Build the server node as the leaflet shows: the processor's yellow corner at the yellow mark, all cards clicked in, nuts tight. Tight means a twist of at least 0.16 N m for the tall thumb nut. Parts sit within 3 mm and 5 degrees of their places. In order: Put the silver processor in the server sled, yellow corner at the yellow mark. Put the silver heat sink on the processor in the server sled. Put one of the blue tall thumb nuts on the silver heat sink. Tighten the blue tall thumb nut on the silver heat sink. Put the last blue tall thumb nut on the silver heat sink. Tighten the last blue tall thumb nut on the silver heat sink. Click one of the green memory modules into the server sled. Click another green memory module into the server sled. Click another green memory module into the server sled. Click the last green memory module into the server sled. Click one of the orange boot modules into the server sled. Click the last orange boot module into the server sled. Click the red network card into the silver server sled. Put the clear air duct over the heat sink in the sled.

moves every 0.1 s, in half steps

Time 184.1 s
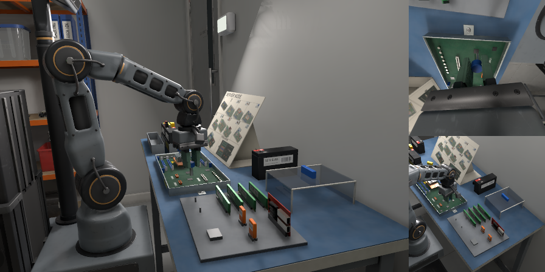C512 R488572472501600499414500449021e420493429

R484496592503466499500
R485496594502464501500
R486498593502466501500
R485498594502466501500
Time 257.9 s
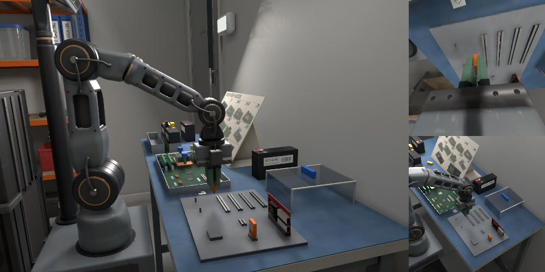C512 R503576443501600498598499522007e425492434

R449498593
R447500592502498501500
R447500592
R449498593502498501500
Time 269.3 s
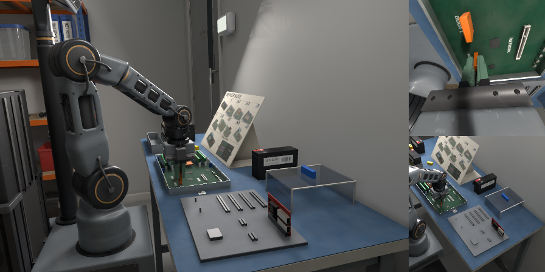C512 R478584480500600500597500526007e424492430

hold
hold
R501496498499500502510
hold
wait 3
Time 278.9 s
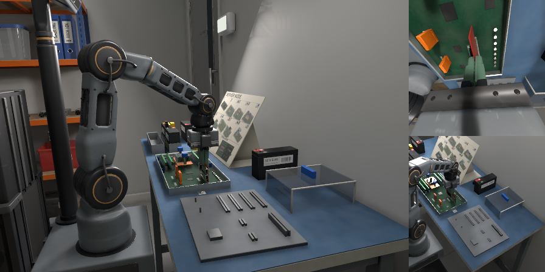C512 R498576489500600500597500526001e437493441

hold
R500496500
hold
hold
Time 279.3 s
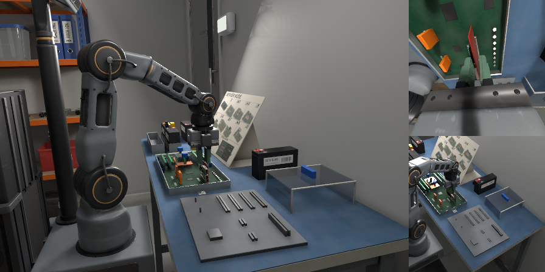C512 R498575489500600501597500526014e437492440

R500492500
R500478500
R519474490
R554480473
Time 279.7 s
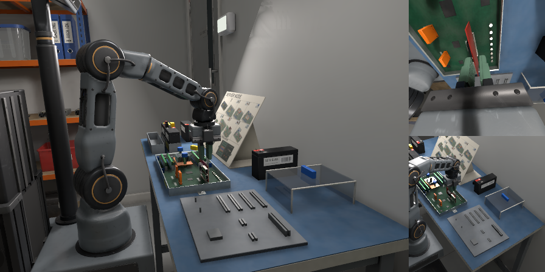C512 R501571487500600501596500526014e436492440

R579488459498502499516
R589490453
R590488452
R590488452
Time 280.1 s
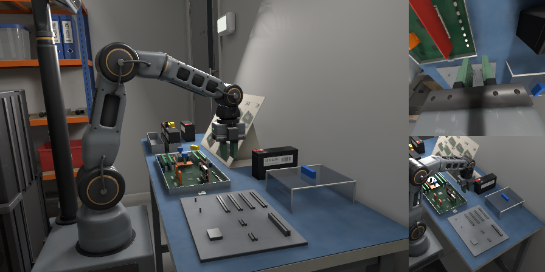C512 R520568476500600501597500525025e445494442

R589488453498502499500
R591490454
R592490452
R592488452
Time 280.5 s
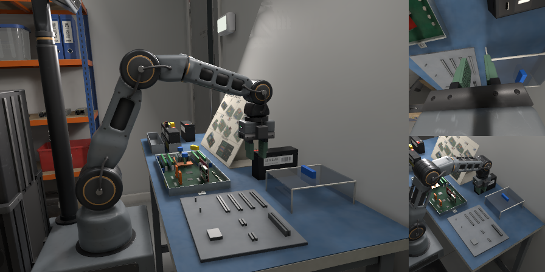C512 R540566466500600500597500524030e459498444

R591488454501502498500
R591490454
R589490453498502499500
R590490452
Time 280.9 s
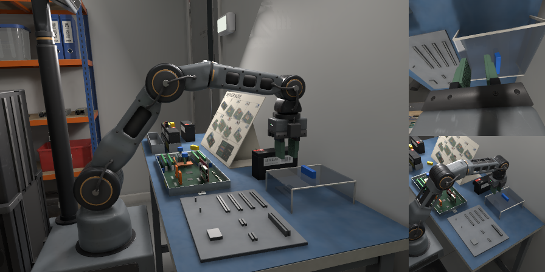C512 R558563456500600500597500523030e475507443

R579500459
R560514469
R537518482
R515510493
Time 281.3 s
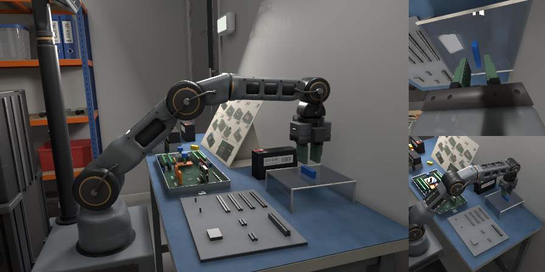C512 R572565449500600500597500523030e487518441

hold
hold
R500500500500502500500
hold
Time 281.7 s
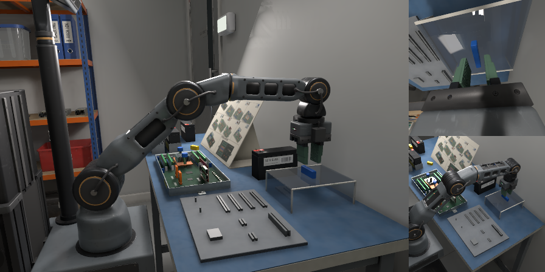C512 R572565449500600500598500522030e488518441

hold
R499518502
R499536502
R502540501
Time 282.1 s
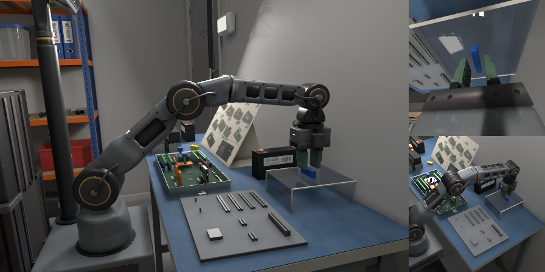C512 R572569449500600500598500522030e488518441

R502532501501502498500
R500520500
hold
hold
R500498500500500500479
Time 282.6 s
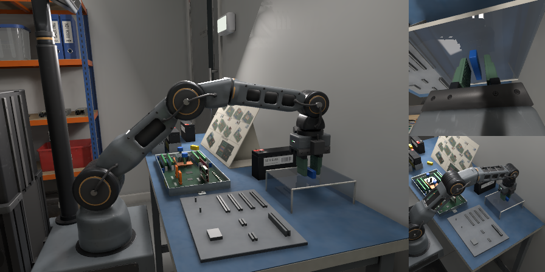C512 R572574449501600500598499521030e488518441

hold
R500500500
hold
hold
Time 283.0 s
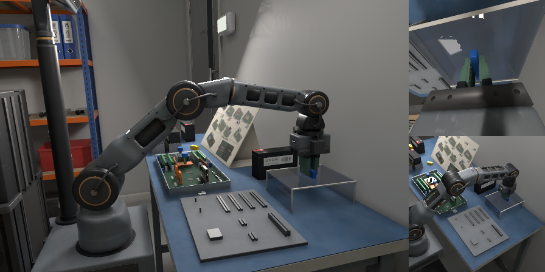C512 R572573449501600500598499521012e488518441

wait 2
R500500500500500500497
R500500500500500500497
R500500500500500500497
R500500500500500500497
R500500500500500500497
R500500500500500500497
R500500500500500500497
R500500500500500500497
R500500500500500500497
R500500500500500500497
R500500500500500500497
R500494500500500500497
R500482500500500500497
R499460502498500499497
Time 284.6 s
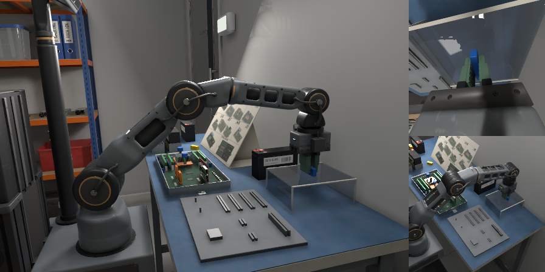C512 R572571449501600500598499521012e487518441

R496434503500500500497
R491412509500500500497
R483402514500500500497
R474402522500500500497
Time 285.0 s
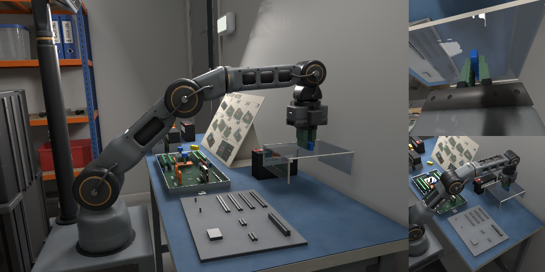C512 R569551451501600500598499521012e486517442

R465408531500500500497
R455416541500500500497
R443428551500498500497
R434442557500498500497
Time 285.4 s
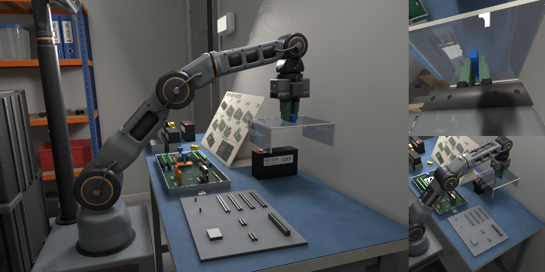C512 R558534461501600500598499522012e480512445

R427452563500500500497
R427466563500500500497
R425476566501498503497
R422484567501498503497
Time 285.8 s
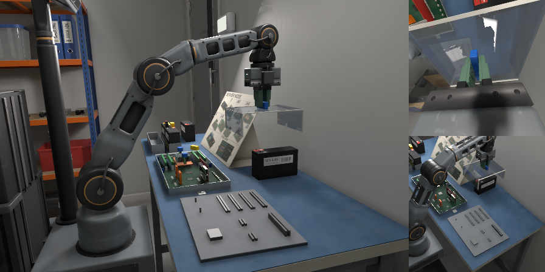C512 R541527476501600500597499522012e467503448

R421490569500498500497
R421496569500498500497
R421502569502500501497
R422506567502500501497
